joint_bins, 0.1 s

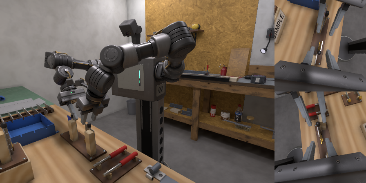R joints 104 17 -95 95 -50 12 -85, 559 44 138, 10 59 -80, 99 -17 0, 32. L joints 120 27 -124 90 -36 42 71, 575 118 144, -8 -53 -85, -99 16 0, 36. Torso joints 643. Base. Camera 946 622 406, -79 -55 -25, -56 82 -3

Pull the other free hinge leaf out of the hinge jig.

130 138 129 134 126 131 125 75 127 123 132 128 129 125 135 83 128 128 128 128
